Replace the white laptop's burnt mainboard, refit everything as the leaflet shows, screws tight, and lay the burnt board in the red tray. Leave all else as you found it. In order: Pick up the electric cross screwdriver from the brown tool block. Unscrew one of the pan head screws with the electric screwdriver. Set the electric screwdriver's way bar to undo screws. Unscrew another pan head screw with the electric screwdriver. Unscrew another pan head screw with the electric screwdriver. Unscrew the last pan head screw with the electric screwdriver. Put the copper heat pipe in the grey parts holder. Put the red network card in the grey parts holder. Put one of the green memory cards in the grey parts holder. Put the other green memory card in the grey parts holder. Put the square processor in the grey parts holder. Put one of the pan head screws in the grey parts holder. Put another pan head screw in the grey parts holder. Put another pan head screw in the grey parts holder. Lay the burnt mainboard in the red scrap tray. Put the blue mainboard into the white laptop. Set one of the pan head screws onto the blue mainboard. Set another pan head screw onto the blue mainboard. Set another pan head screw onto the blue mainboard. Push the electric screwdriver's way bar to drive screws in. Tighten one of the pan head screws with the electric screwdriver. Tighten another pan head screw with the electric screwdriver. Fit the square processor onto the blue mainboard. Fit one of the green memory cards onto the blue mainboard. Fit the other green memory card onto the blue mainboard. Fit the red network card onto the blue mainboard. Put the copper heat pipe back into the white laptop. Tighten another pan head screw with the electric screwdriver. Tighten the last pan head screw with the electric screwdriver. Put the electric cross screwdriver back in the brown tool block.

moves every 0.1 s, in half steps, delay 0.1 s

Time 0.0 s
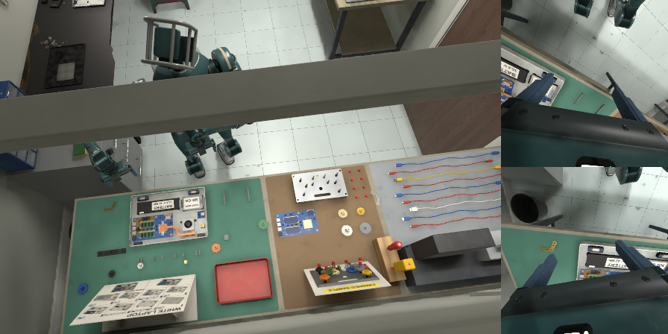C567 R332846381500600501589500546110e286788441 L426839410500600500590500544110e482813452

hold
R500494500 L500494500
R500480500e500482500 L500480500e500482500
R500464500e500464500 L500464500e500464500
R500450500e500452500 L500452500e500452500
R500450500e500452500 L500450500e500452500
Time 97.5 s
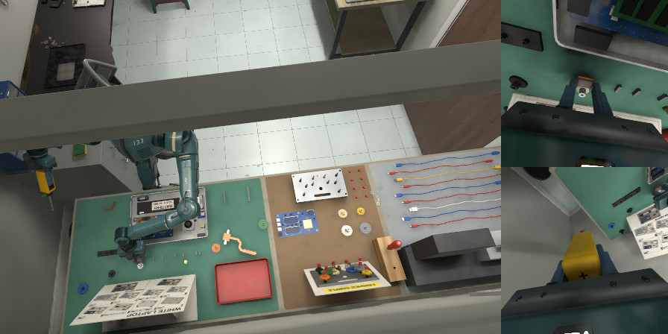C567 R273798360483582445596500471042e223788422 L352881294504594466599500513029e420820338

L500502500500500500500
hold
L500496500
L500486500
L501472503
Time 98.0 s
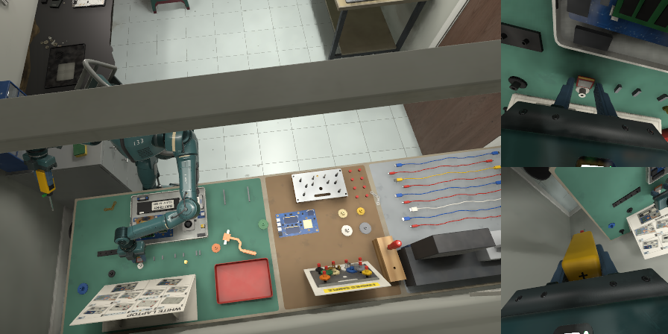C567 R273799360483582445596500471042e223788422 L352881294505594466599500513038e420820338

L505454518
L509444540500500500538
L513456572
L518478597
L519494606e535512509
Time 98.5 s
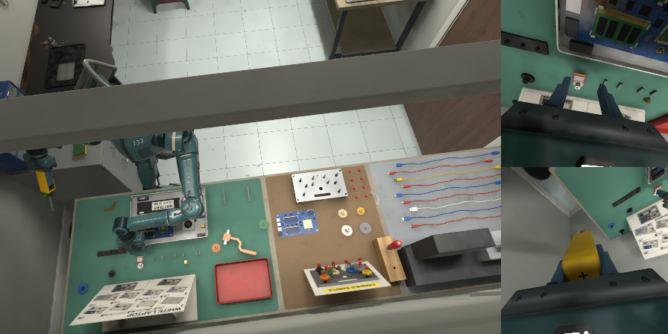C567 R273799360483582445596500471042e223788422 L354870304504594466599500512056e425816338

L520502601
L513516572
L507528539
L503524514
hold
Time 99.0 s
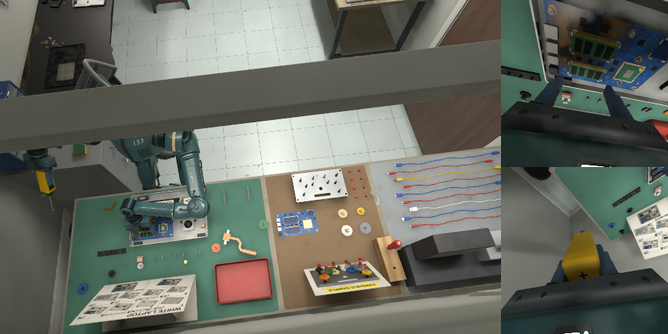C567 R273799360483582445596500471042e223788422 L358873323505594466599500513076e431819340

hold
hold
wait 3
L499506502
L500512500
L500520500
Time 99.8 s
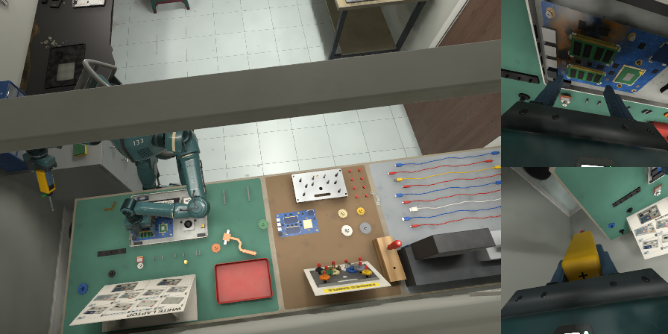C567 R273799360483582445596500471042e223788422 L358874323505594466599500513076e431820340

L500522500501502503500
L498518499
L500512500
hold
hold
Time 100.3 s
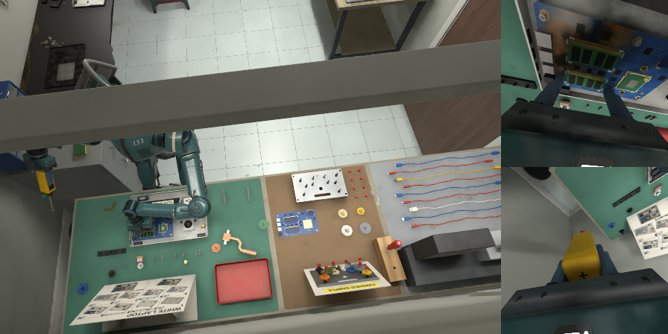C567 R273798360483582445596500471042e223788422 L358878323503594467599501512076e431822340

hold
L500500500500500500495
hold
L500500500500500500495
L500500500500500500495
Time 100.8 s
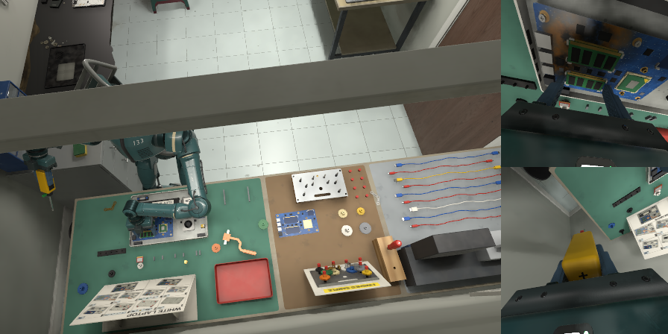C567 R273799360483582445596500471042e223788422 L358878323503594467599501512068e431822341

L500500500500500500495
hold
L500500500500500500495
hold
L500498500
L500496500
L501484498
L503464495
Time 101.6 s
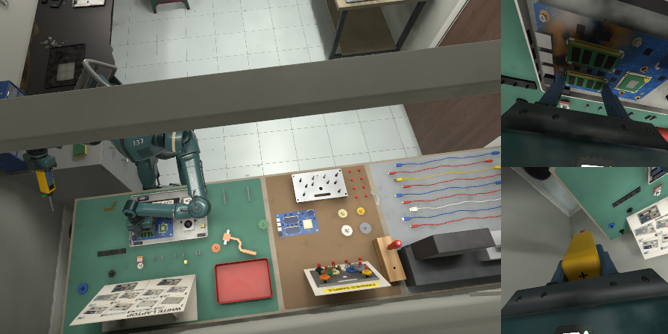C567 R273799360483582445596500471042e223788422 L358878323503594467599501512067e431822340

L513456477
L530466450
L544482426500498500500
L553492413
L551502411
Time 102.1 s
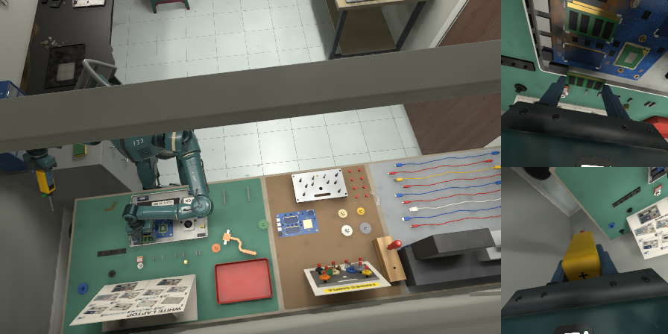C567 R273799360483582445596500471042e223788422 L363870314504594467599500512067e436817340

L547510418
L536526437498500499500
L521546466
L508552488
L501536498
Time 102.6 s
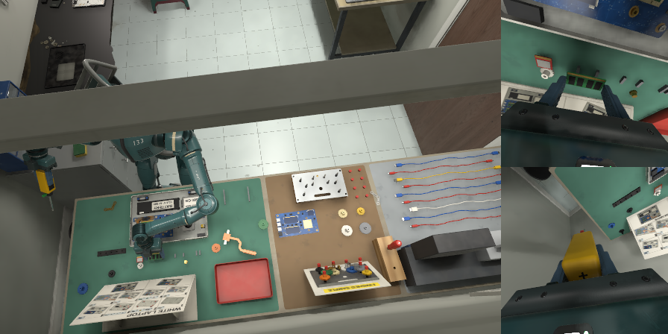C567 R273798360483582445596500471042e223788422 L373875296504594467599500513067e441817342

L500518500
L499508502
L499504502
hold
hold
L500502500500500500514
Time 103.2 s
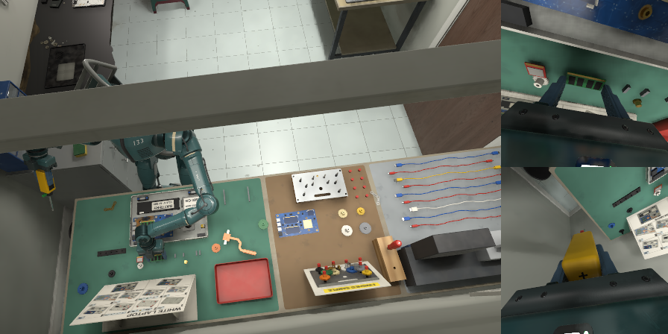C567 R273798360483582445596500471042e223788422 L373881295504594466599500513067e440819343

L500502500500500500509
hold
hold
L502492501
L500478500
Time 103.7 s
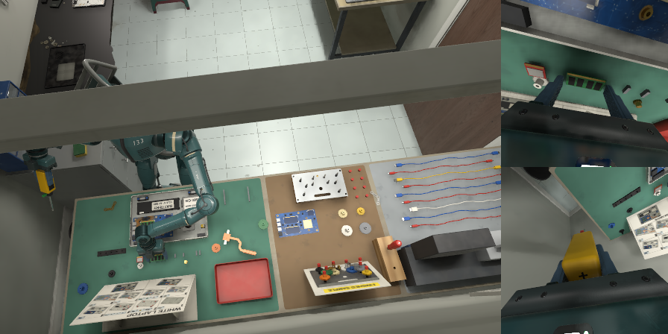C567 R273799360483582445596500471042e223788422 L373881295504594466599500513076e440819343

L496460509
L488446528
L476452556
L465470583
L456488603
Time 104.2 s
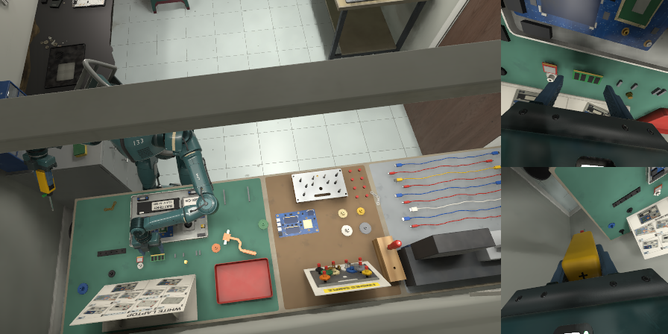C567 R273798360483582445596500471042e223788422 L370871303504594466599500512076e441815342

L452494608
L452498608
L455502605
L464512584
L476524552
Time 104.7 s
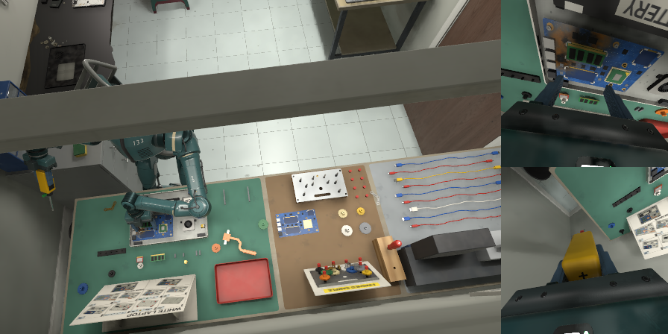C567 R273799360483582445596500471042e223788422 L358870330504594466599500512076e432818340

L490526522
L497516508502502501500
hold
hold
hold
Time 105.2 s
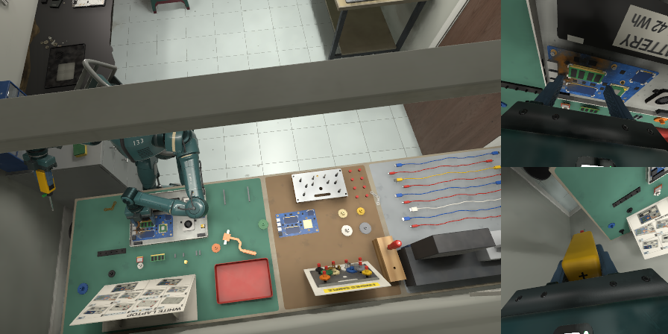C567 R273799360483582445596500471042e223788422 L356873335503594466599500512076e428821340

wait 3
L500506500
L500512500
L502518501e501516506
L502522501
L500520500
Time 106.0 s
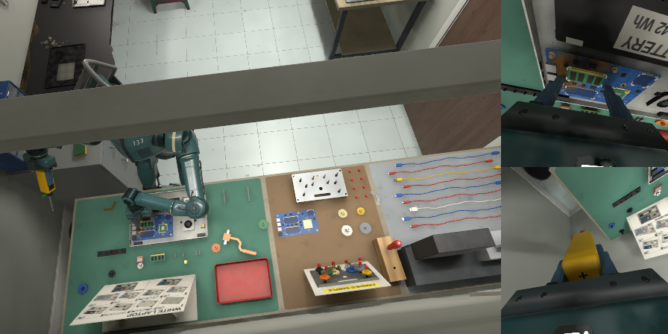C567 R273799360483582445596500471042e223788422 L356876335504594466599500512076e428823340

L501512498
L500506500
hold
hold
L500500500500500500495
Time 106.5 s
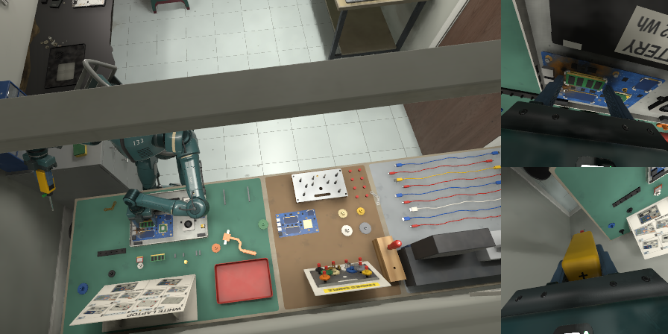C567 R273798360483582445596500471042e223788422 L356878335504594466599500512076e429824341

hold
hold
L500500500500500500495
hold
L500500500500500500495
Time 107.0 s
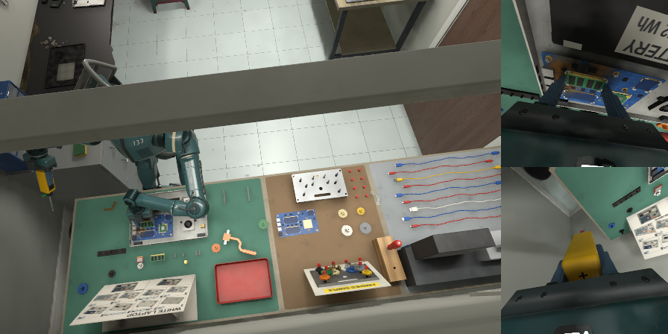C567 R273799360483582445596500471042e223788422 L356878335504594466599500512068e429824341

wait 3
L500496500500500500505
L500492500
L504472498
L511456491
L534458472
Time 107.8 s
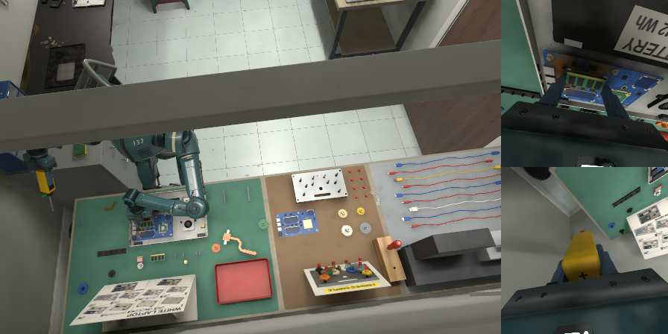C567 R273799360483582445596500471042e223788422 L356876335504594466599500512067e429823340

L557474452
L573490436500498500500
L580496429
L583500429
L584500427
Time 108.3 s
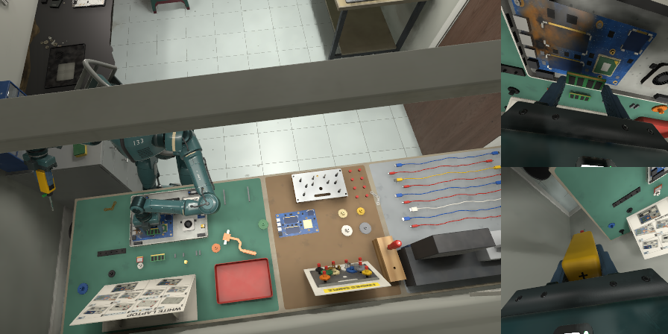C567 R273799360483582445596500471042e223788422 L371870322504594466599500512067e444817344

L583500429
L583500429498498499500
L577506434
L570516441
L545536463
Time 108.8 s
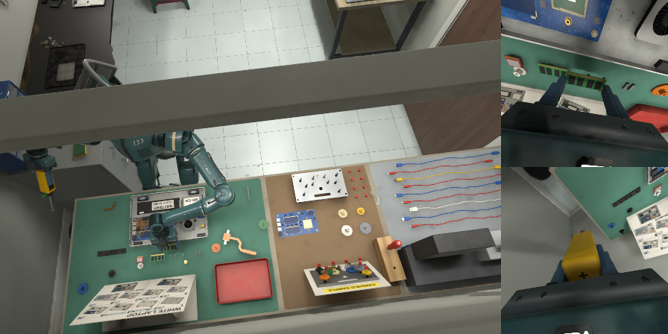C567 R273798360483582445596500471042e223788422 L392870304504594466599500513067e459813352

L521552483
L506546495
L503526499
L499512502
L499506502
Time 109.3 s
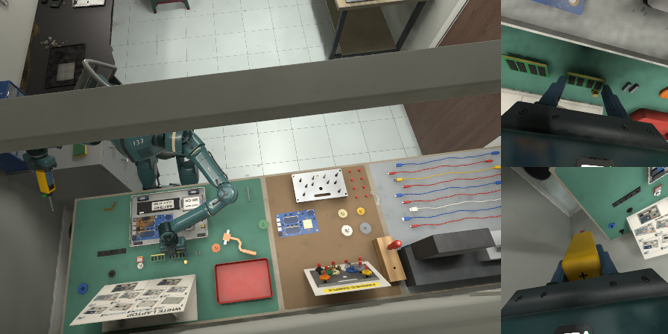C567 R273799360483582445596500471042e223788422 L398880298504594466599500513067e461816354

hold
hold
hold
L500500500501500498514
L500500500501500498509
hold
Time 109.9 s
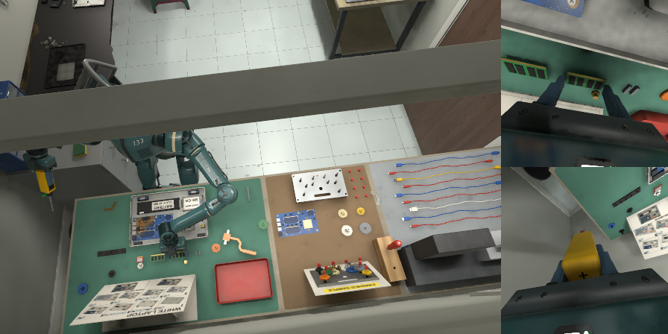C567 R273798360483582445596500471042e223788422 L398881299505594466599500513075e460816354

L502500501
L502494501
L502484501
L495466507
L486448517
L471446538499502502495
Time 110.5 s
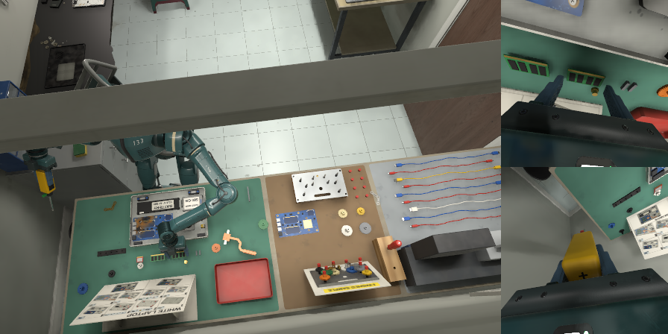C567 R273799360483582445596500471042e223788422 L398877299505594467599500513076e461815353

L453466565
L442486584500500500495
L436492589
L439496589501500498495
L441500586
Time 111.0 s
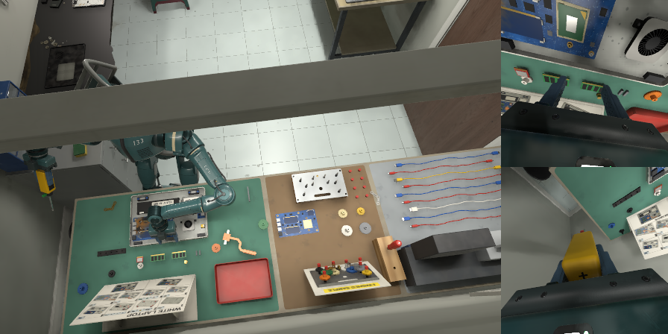C567 R273799360483582445596500471042e223788422 L386869316504594466599500513066e457814351

L455512566502500501495
L473524540
L489526516500500500495
hold
L500502500500502500495
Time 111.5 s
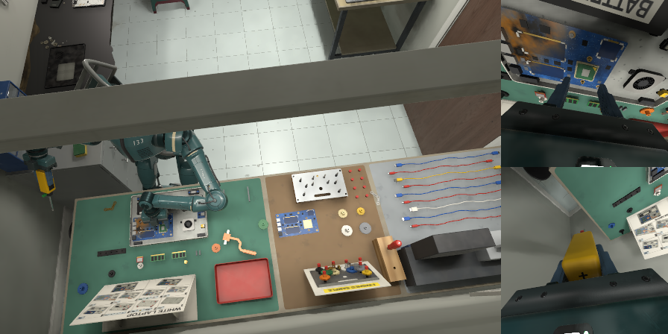C567 R273798360483582445596500471042e223788422 L376873330504594466599500513051e449819347

L500500500
L500500500502500501494
hold
L500500500500500500500
hold
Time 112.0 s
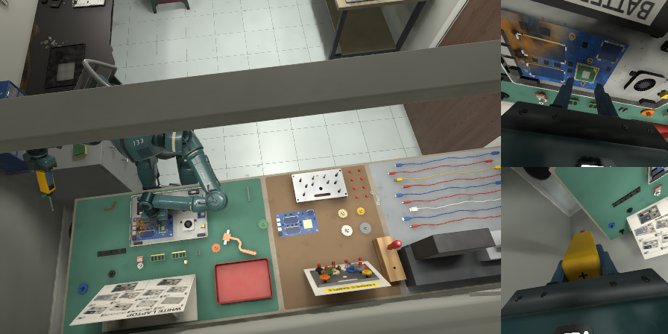C567 R273799360483582445596500471042e223788422 L376873330504594467599500512040e449819347

hold
L500504500
L500512500
L502520501
L502522501
L501518498
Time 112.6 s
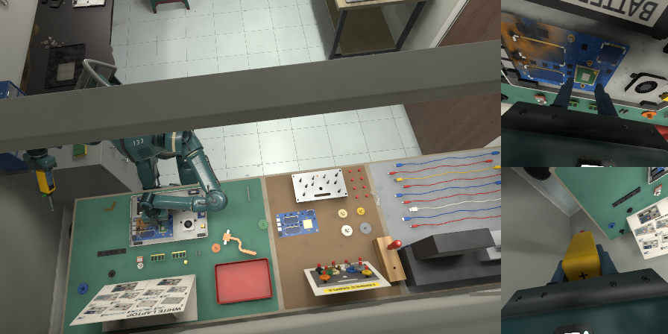C567 R273799360483582445596500471042e223788422 L376875330504594466599500512040e449820347

L501512498
hold
hold
L500500500500500500495
hold
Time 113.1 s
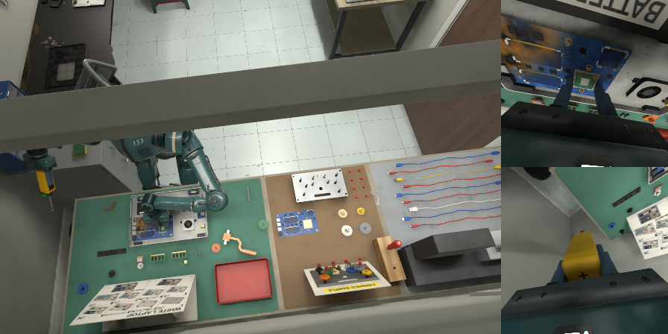C567 R273799360483582445596500471042e223788422 L376878330504594466599500512040e449821348

L500500500498500499495
hold
L502500501500500500500
L502498501500500500495
L502492501
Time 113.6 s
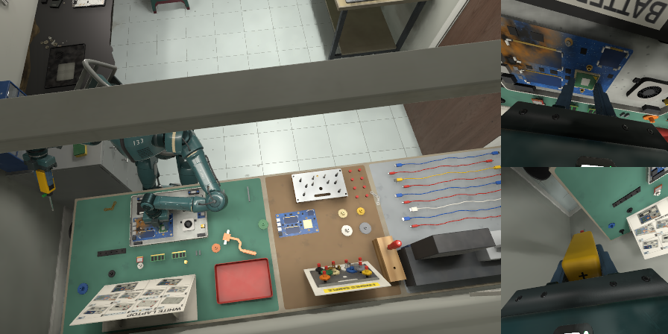C567 R273799360483582445596500471042e223788422 L376878330504594466599500512035e449821347

L504474498
L510456492
L534458479
L559474463
L578488450
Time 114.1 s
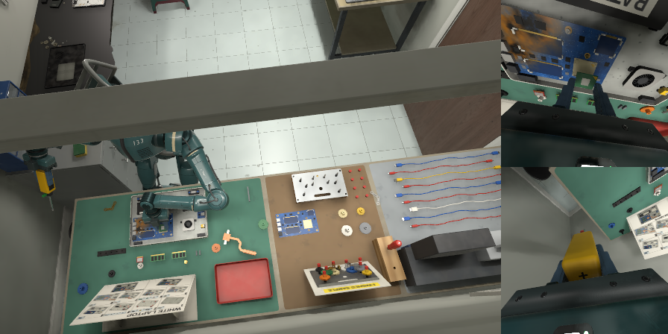C567 R273799360483582445596500471042e223788422 L379871328505594466599500512035e452817348

L587496444
L590500443
L590502443500498500500
L590502443
L590502443
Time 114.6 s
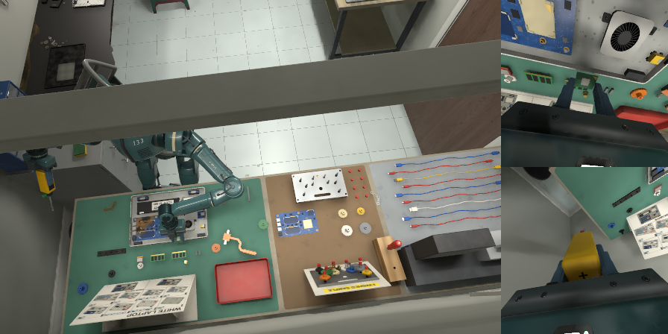C567 R273799360483582445596500471042e223788422 L403870312504594466599500512035e471811362

L584508449
L572518455
L546538471
L521552488
L505544496
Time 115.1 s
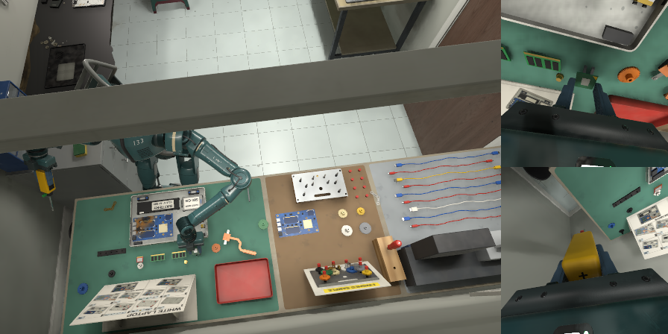C567 R273798360483582445596500471042e223788422 L420874302504594466599500513035e475810368

L500526500
L499510502
L499504502
hold
hold
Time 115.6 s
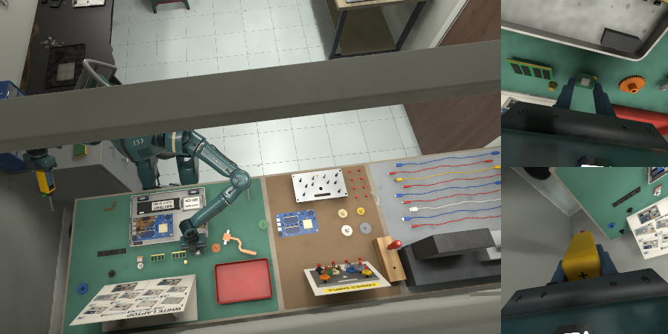C567 R273798360483582445596500471042e223788422 L421881302504594466599500513035e475812368

hold
L500500500500500500514
L500500500500500500506
hold
hold
L500494500
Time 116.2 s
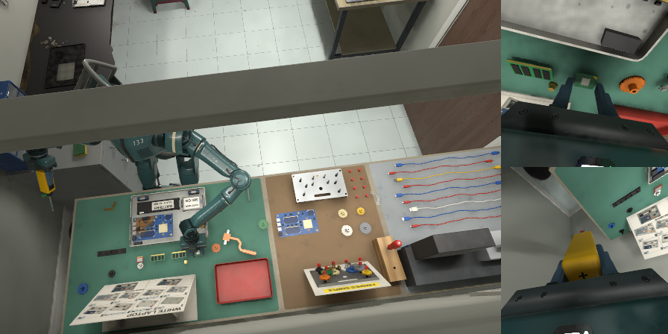C567 R273799360483582445596500471042e223788422 L421881302504594466599500513041e475812368

L500484500
L493466503503500499500
L482450512504500501500
L460452526512500501495
L434470542519500504500e475488466
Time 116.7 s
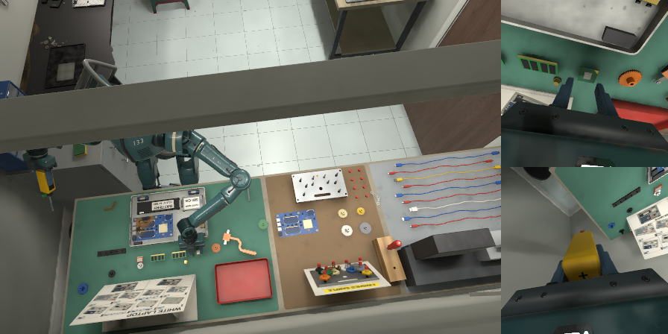C567 R273799360483582445596500471042e223788422 L419874303504594467599500513041e475811367

L414490555527500504495e460500453
L408498560528500502500e455504449
L408502560528502502495e448512449
L409500558527502504500e445514453
L424506550524500504495e453512463
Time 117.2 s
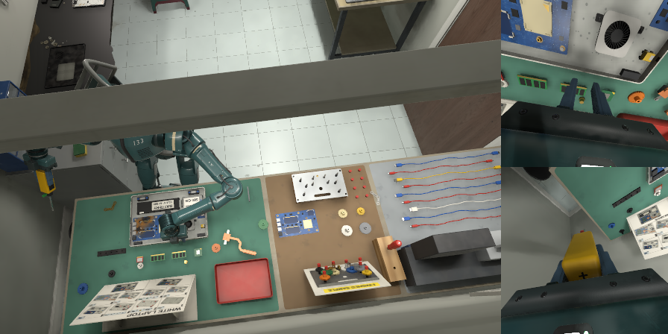C567 R273799360483582445596500471042e223788422 L398870316502599488599499512026e465811356

L452516535515500503500e467514477
L477516516506500502495
hold
L499502502502500501500
L500500500
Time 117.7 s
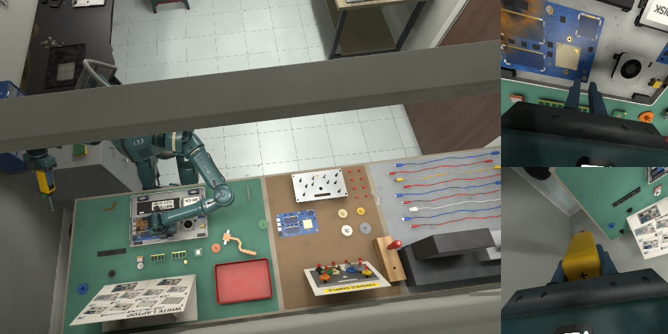C567 R273798360483582445596500471042e223788422 L387873324500600499599500512016e457814351

hold
hold
L500500500500500500497
L500500500500500500497
hold
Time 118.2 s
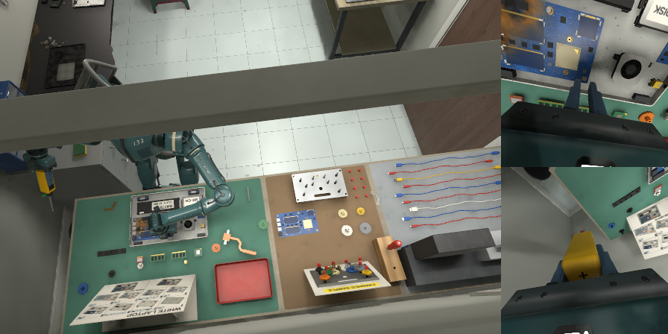C567 R273798360483582445596500471042e223788422 L387873324500600500599500512013e457814351

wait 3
L500506500
L500514500
L501524503
L501528503
L501524503
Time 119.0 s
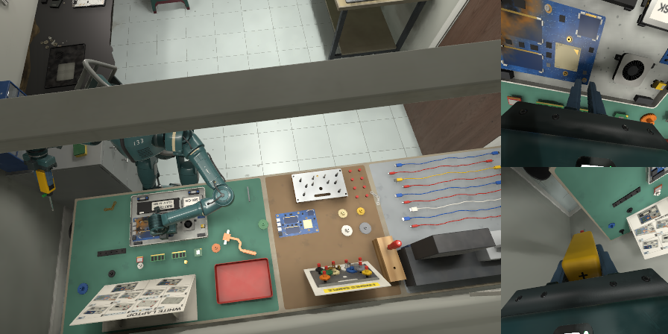C567 R273799360483582445596500471042e223788422 L387875324500600500599500512013e457815351

L500514500
hold
hold
L500500500500500500496
hold
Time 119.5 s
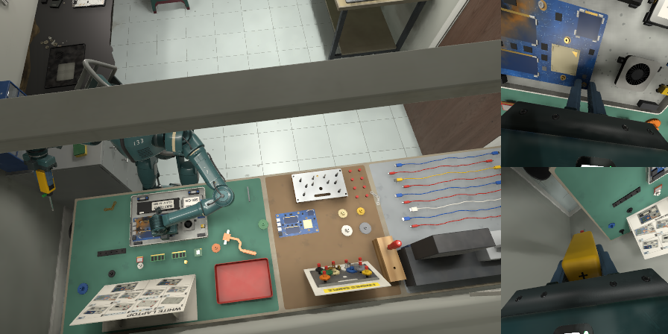C567 R273799360483582445596500471042e223788422 L387879324500600500599500512013e457816351

L500500500500500500497
L500500500500500500497
hold
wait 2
L502498501
hold
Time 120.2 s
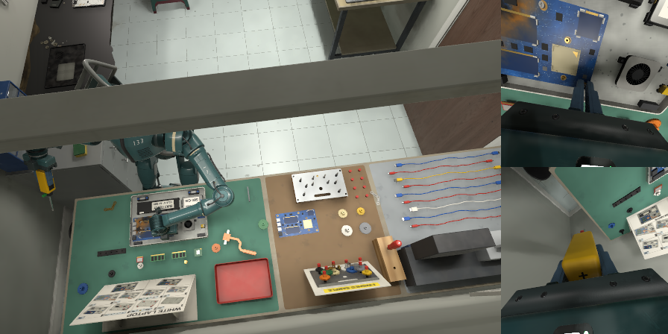C567 R273799360483582445596500471042e223788422 L387879324500600500599500512005e457816351

L500494500
L500492500
hold
L500496500
hold
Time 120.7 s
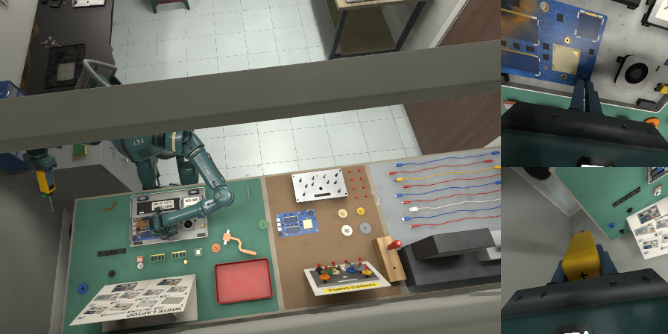C567 R273798360483582445596500471042e223788422 L387878324500600500599500512005e457816351

hold
hold
L494482498
L483468496500502500500
L451466486500506500500
L421480477500508500500
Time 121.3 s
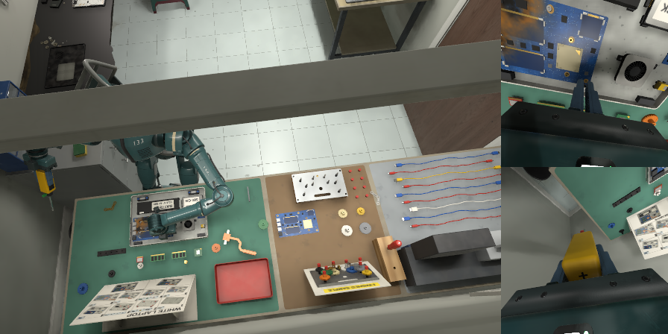C567 R273798360483582445596500471042e223788422 L385874323500600500599500511005e456814350

L400490470498510499500
L392498467498510499500
L387500466500512500500
L389500467499512502500
L389498467499512502500
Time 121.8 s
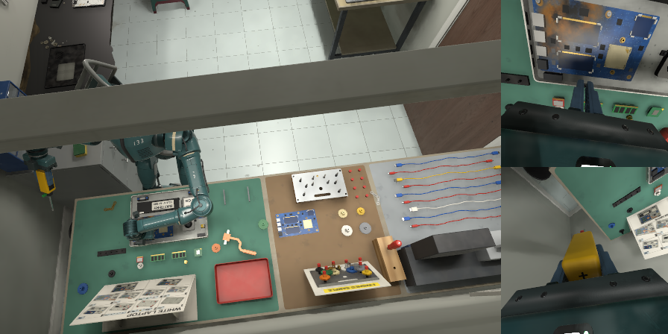C567 R273798360483582445596500471042e223788422 L361871316501600501600499502005e432815339

L390500466499510502500
L390500466497510501500
L390500466497512501500
L393502468497512501500
L402504469499510502500
